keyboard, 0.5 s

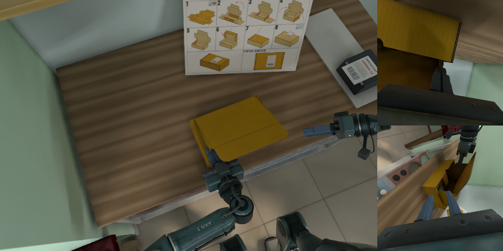R 369 835 272, -86 51 1, -50 -86 -11, 31. L 69 870 224, -35 36 87, -92 1 -38, 1. Base. Camera 1793, 0 94 33, 100 0 0

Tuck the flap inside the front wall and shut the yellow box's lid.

R> a29 r23 w7 k30 q13 j17 z3 L> x1
